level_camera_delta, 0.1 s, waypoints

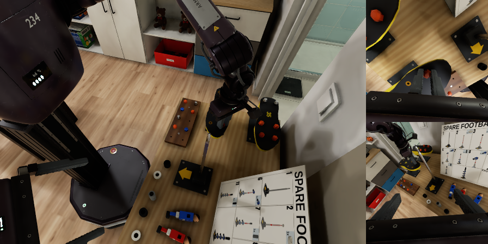R -165 335 85, 68 56 48, 35 33 -88, 110. L 139 520 373, 0 100 0, -87 0 -50, 14. Base. Camera 669, 0 81 59, 100 0 0

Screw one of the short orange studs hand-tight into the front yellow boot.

R500500500500500500500 L500500500500581500495 B500500500
